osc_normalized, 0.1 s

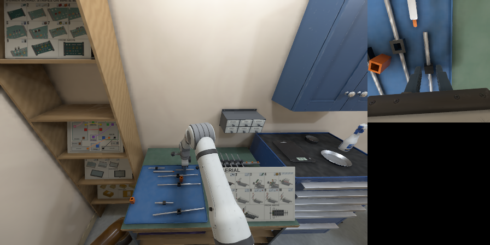R 652 128 831, 0 0 -100, 100 -1 0, 28. Base. Camera 14 148 1619, 86 -2 -51, -2 -100 0

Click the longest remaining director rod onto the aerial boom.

[0.001, 0.001, -0.017, 0.000, 0.000, 0.000, 0.49, 0.000, 0.000, 0.000]
